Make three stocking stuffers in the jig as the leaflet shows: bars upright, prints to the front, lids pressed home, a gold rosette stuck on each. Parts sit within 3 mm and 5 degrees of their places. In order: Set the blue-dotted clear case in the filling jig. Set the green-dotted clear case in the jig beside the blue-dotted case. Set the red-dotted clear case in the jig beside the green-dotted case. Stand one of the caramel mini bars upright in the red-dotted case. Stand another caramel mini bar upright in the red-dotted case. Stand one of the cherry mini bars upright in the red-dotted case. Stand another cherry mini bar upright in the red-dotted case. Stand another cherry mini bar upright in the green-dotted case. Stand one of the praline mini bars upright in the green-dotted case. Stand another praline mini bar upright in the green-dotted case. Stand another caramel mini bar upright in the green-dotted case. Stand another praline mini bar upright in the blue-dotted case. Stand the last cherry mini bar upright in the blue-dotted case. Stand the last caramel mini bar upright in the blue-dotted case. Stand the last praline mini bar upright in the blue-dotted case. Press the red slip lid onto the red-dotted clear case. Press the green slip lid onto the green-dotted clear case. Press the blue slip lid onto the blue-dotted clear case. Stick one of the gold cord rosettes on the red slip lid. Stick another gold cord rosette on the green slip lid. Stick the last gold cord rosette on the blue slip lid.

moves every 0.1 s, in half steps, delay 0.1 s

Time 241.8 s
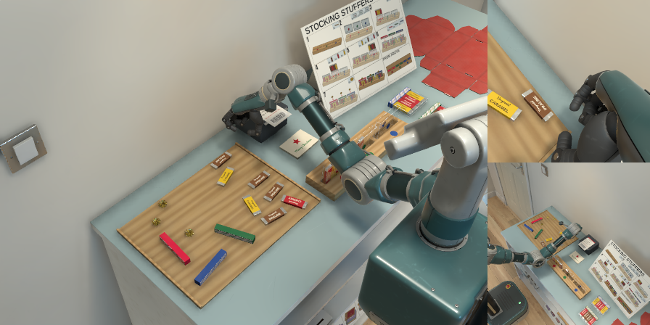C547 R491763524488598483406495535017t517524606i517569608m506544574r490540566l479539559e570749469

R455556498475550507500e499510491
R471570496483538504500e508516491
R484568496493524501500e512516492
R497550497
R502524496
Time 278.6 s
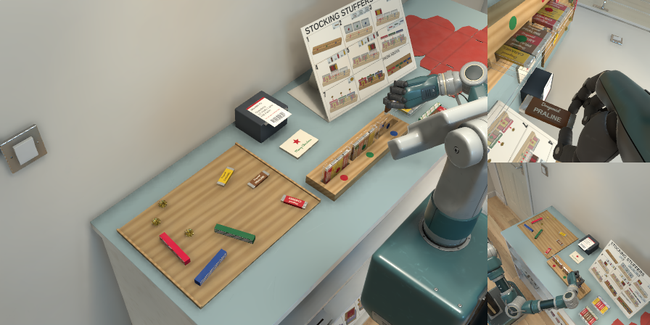C547 R595745545434539564430499429010t518530606i518564608m507545564r490542557l478542552e652748457

Rr500500501l501499501
Rt499502499
hold
R501508498502500501500
R503518499506498502500
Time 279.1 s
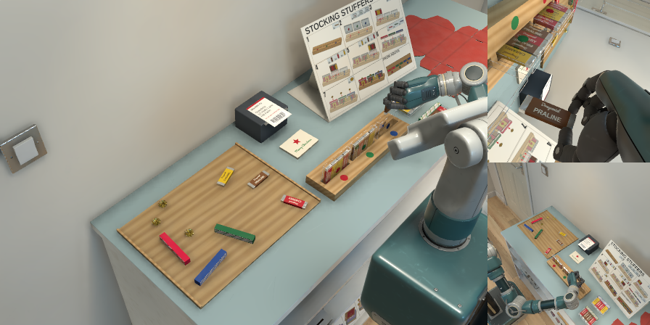C547 R595745545433538564431500428009t518530606i518564608m507544565r490542558l479541553e651748457

R503524497
R502522496
R500530496
R499538497
R499546497
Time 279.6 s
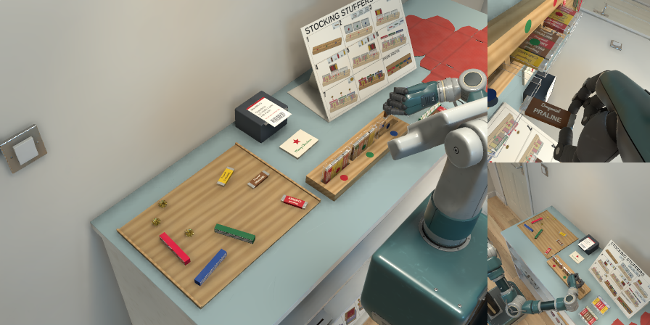C547 R595750545432535564431501427009t517530606i518564608m507544565r490542558l479541553e650751456

R501550498
R501542498
R499528497
R500512496
hold
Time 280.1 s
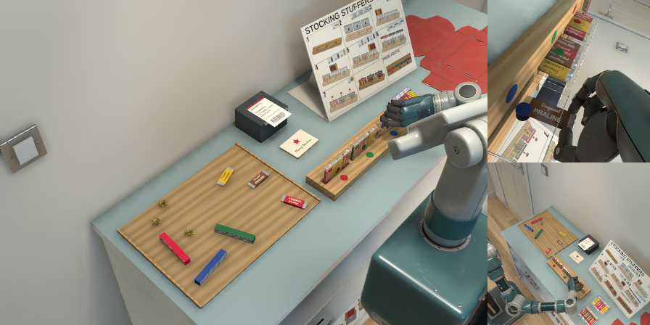C547 R595762545432536564431500427009t517530606i518564608m507544565r490542558l479541553e648754454

hold
R499498497
hold
R499498497499500502500
R501496498497500503500e502494505
R501496498496500505500e502494505
hold
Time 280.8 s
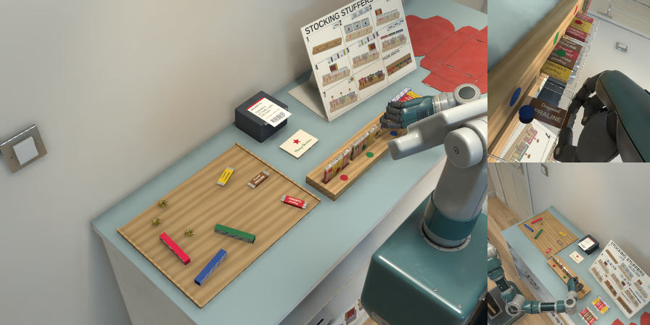C547 R595763545432536564431499427009t517530606i518564608m507544565r490542558l479541553e648754454

hold
hold
Rt500501499i500498499
Rt501500500i500499500
Rt500499500i500501500
Rt500498500i500502500
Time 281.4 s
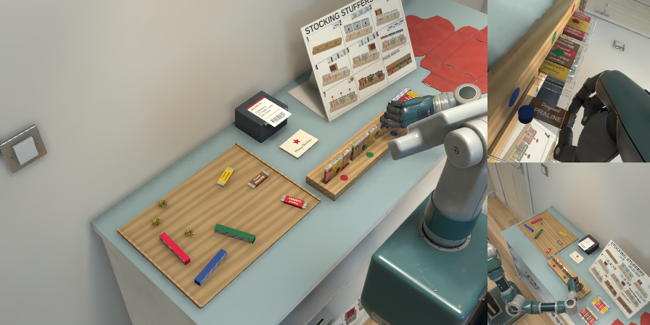C547 R595762545431535564431497427010t518529606i517564608m507544565r490542558l479541553e648754454

Rt499497500i500502499
Rt499496501i500503500
Rt499497500i499504500m500500502r500499502l500500501
Rm500499505r500500503l500499502
Rm500500506r500500504
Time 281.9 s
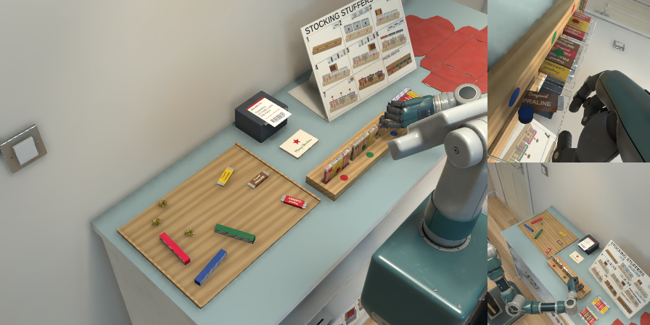C547 R595762545431535564431497427016t517525607i517568608m507544565r490542559l479541553e648754454

Rm500500506r500500504l501498503
R498488495499500497500i500499499m500500504r500500502l501498503
R492468492492498492500m500500503r500500502
R476456479483496484500r500500502l500500502
R450460459473494477500
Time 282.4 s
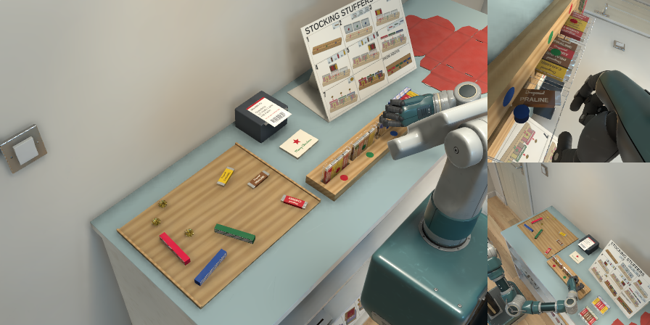C547 R595760545432538563432497427017t517524607i517569608m507544573r490542563l479538557e649752455

R424472439462492471500r500499501
R409480428457490469500r500499501l500501501e511456535
R404488424453488467500e505450545
R403494422452490469500e491452551
R401496421452492469500
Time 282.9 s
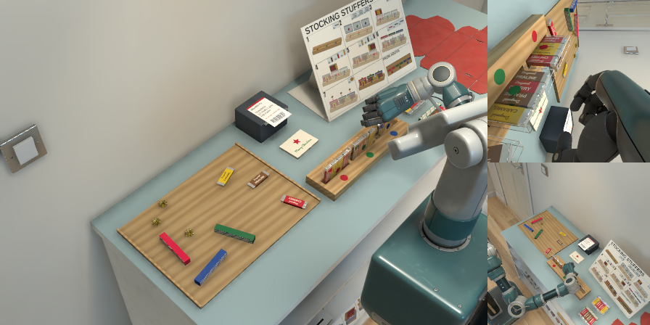C547 R579755532440567544435491424017t517524607i517569607m507544574r490541566l479539559e652743462

R399498420452492471500
R401500421452492471500
R400502423451494472500
R399502422451496472500
R397504419451498473500
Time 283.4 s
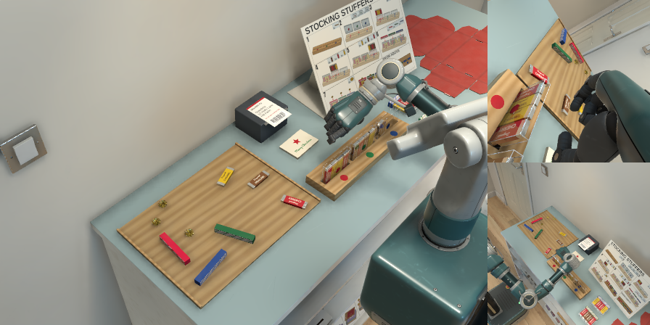C547 R553756509463593502436476427017t517524607i517569607m507544574r490540566l479539559e641736475

R399504420451498473500
R401506421451500473500
R406512425459496469500
R414524431469488465500
R435530448489472465500
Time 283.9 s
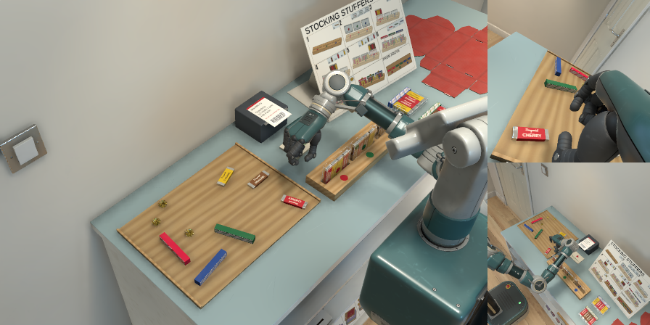C547 R529758489487592463430465438017t517524607i517569607m507544574r490540566l479539559e614743481

R463530469515454465500e398466520
R487536486534444471500e422442530
R499554493538444477500e444438528
R502568496528458486500e461460516
R501566498514478493500e478488501
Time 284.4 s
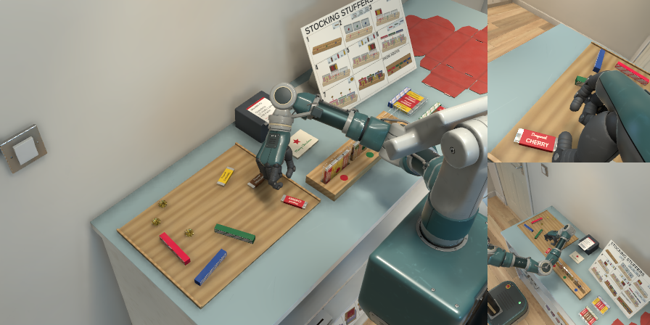C547 R521768482526594477451492413017t517524607i517569607m507544574r490540566l479539559e592735485

R501548498505492498500
R502524496
hold
hold
hold
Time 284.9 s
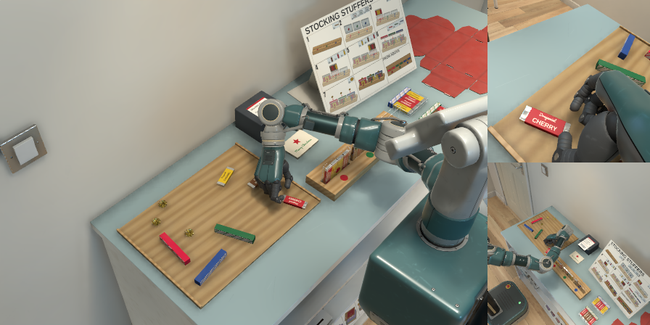C547 R521778482531594486460499408017t517524607i517569607m507544574r490540566l479539559e589734485

R500508500
R502520501
R502528501
R501530498
R499524497
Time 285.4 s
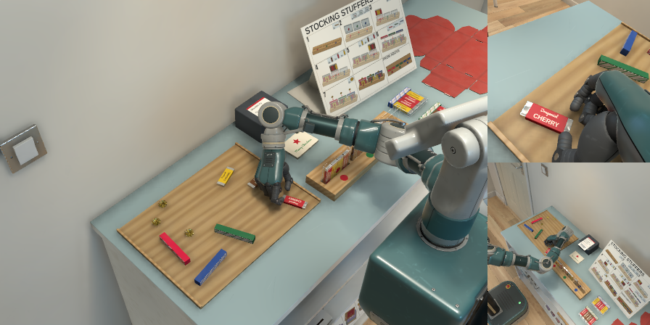C547 R521781483531594486460499408017t517524607i517569607m507544574r490540566l479539559e589735485

R500516496
hold
R502502496
hold
R501500498
hold
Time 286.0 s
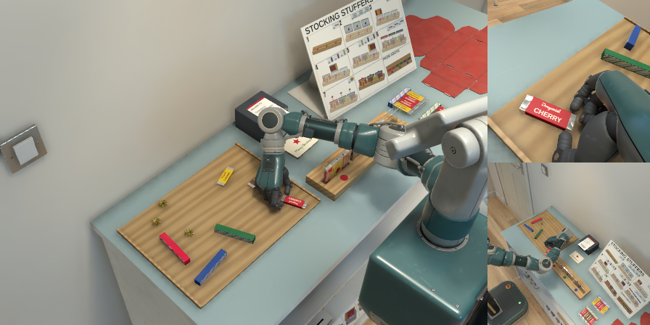C547 R521785483531594486460499408017t517525606i517569607m507544574r490540566l479539559e588736484

Rt501505500i501495500
hold
Ri501495500
Rt500502500i500495500
Rt500499499i500499499
Rt500502498i501497498m500500498r500500498l500500499
Rt500505498i501495497m500500497r500500497l501500497
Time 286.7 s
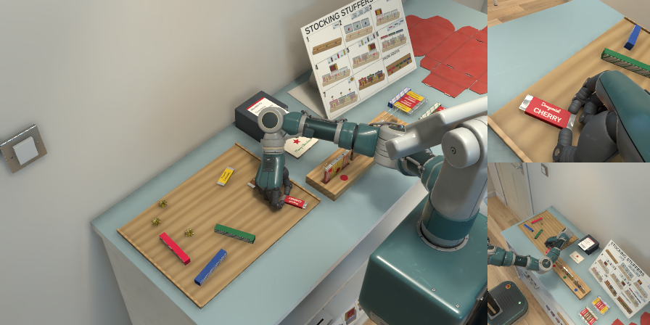C547 R521785483531594486460499408011t518528606i518563608m507544574r490540566l479539559e588736484

Rt500502499i500498499m500500497
R502486496t500502500i500497500m500500497r500500497l501501497
R502466496i500496499m500500497r500500497
R501436498501502503500m500500497l500500498
R499408497502502505500t500502499m500500497r500500497l500500498
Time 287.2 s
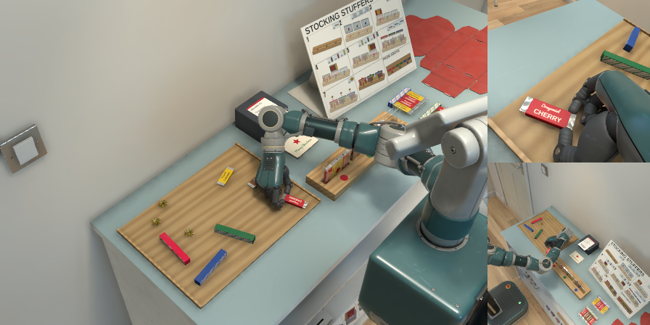C547 R522783483531594486460499408009t518529606i518564608m507544569r490540561l479540555e589735484

R503384499501504509500e521450526
R507372503500506515500e532440531
R516378509496510529500t500503499i501495498m500500498r499501499l500501499e554452525
R525400513494514545500t500504498i501494497m500501498r499501499e581478513
R536432522493516558500t500505498i501493497m500501498r500501498l500501499
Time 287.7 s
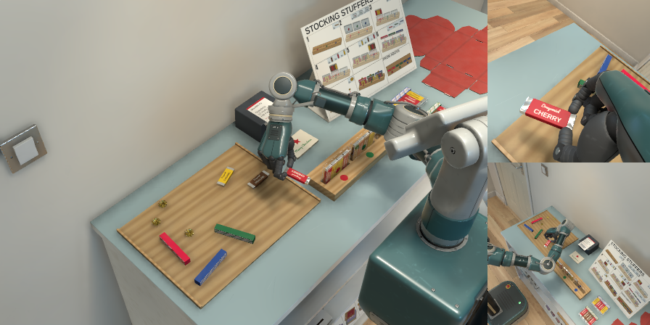C547 R522756484519597485457495410009t518529606i518564608m507544566r490541559l479540553e596725490

R548464531494514565500m500501498r500501498l500501499
R562486544500512565500t500506497i501492496l500501499e627522472
R574496556508510562500t500507497r500501499e630510464
R587496566518510555500r500501499l500500499
R596496571523510547500t500506498
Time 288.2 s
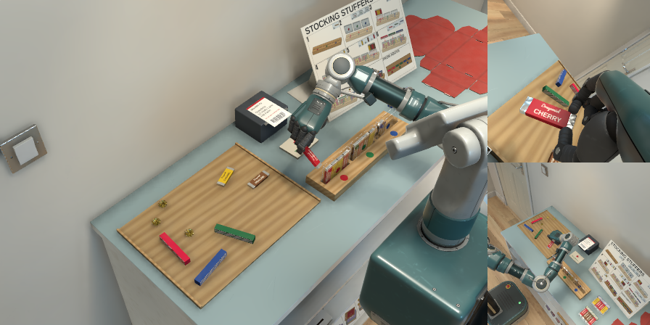C547 R533746493465592485456469415010t518529606i518563608m507545563r490542557l478542552e627726486

R598496570527510538500t500503498i501494498m500500499
R595498569528512531500t500504498
R583496561527512524500t500505498i501493497e577426468
R558498542520510515500t500506497i502492496e551436478
R537498526512506507500i502491496e525446491
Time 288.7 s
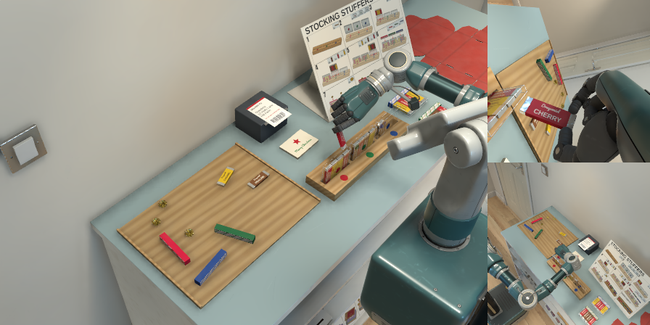C547 R556744512436577508457474413010t518529606i518563608m507545562r490543556l478542551e653713477

R527500518508504506500e515458496
R527498518509504504500t500503498i501494497e517464490
R524500515509504504500t499502499i500496498m500500501e513490490
R526498515509504504500m500499502r500500501l501500501e513526484
R528498516508506506500e512544483
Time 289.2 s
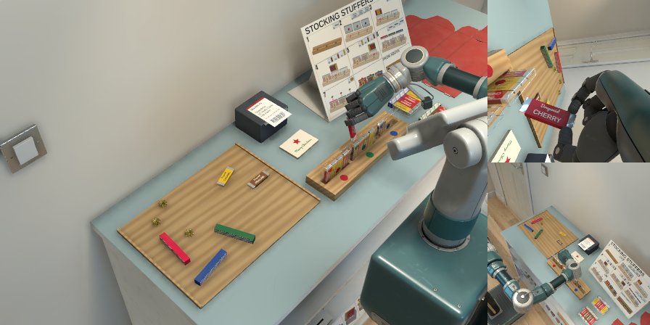C547 R563744519433572518455480413010t518529606i518563608m507545562r490543556l478542551e659703475

R539500525510508507500t500502499i501495498
R565498545519514510500
R592498565529520514500e519578456
R605500575532526516500m500500501r500500501l500499501e518564458
R602502576530526515500t500503498i501494497e510546465
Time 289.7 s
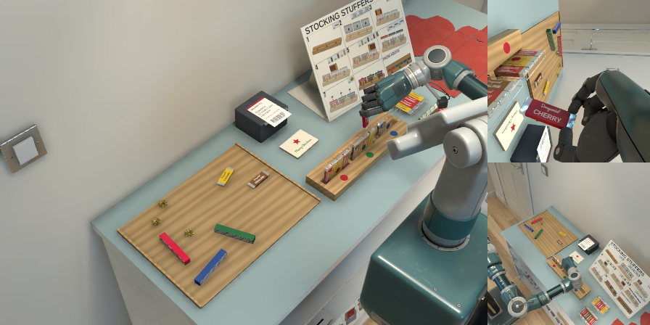C547 R577743530430562535447488416009t517529607i518564608m507544564r490543557l479542552e663718467

R593504572529526514500t500504498i501493497m500501499r500500499l500500499e505538474
R578508562527524514500t500505498
R556516541521518511500t500506497i501492496
R533516525516512509500i501491496m500500499r499501499
R513510510i501492496
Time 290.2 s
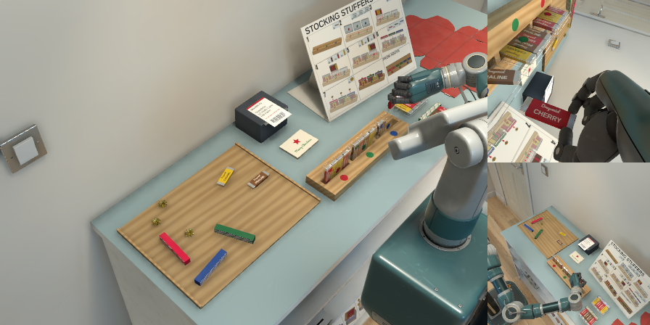C547 R599745548433542561432498427010t517529607i518563608m507545564r490542556l478541551e664729460

R502502501504502502500t500503498i501494497
Rt500502499i501495498
Rm500500501r500499501l501500501
hold
R497504497499500497500m500499502r500499501
R494510498498500495500
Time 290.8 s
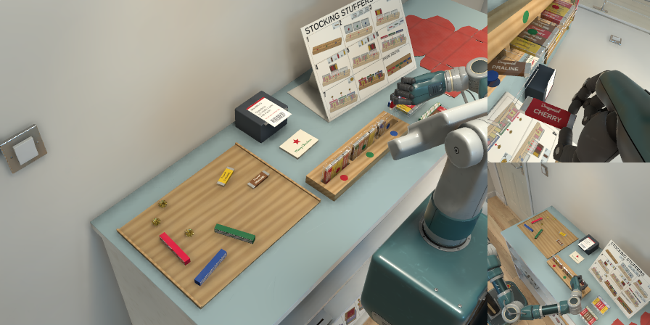C547 R601746550434538564430500428010t518529607i518563608m507545564r490542557l478541552e663731459

R494516498497498497500
R497520497
R499528497e497502503
R500536496
R498544495
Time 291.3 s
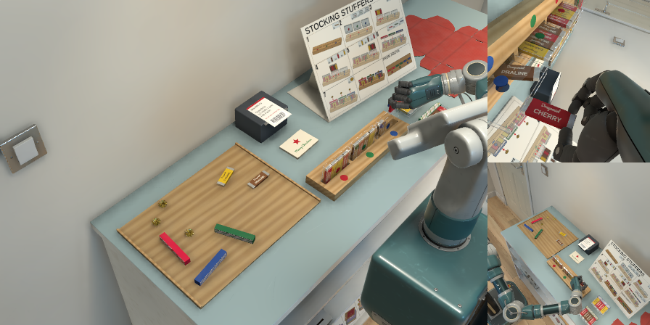C547 R600751550434540563431500428009t518529607i518563608m507544565r490542557l479541552e663731460

R496552494
R496544494
R497532492
R499514493
R498504495
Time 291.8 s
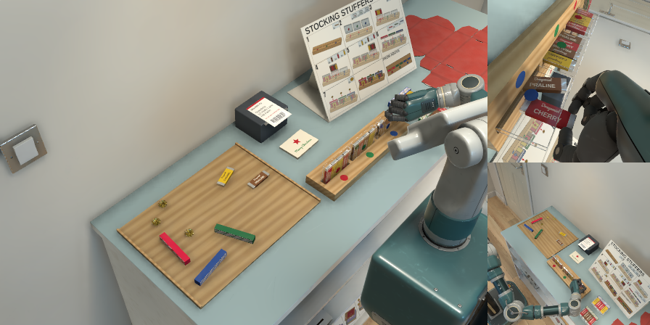C547 R599762549434540563431500428009t518529607i518563608m507544565r490542557l479541552e661736459

R499498497
hold
hold
R501498498501500498500
R503498499
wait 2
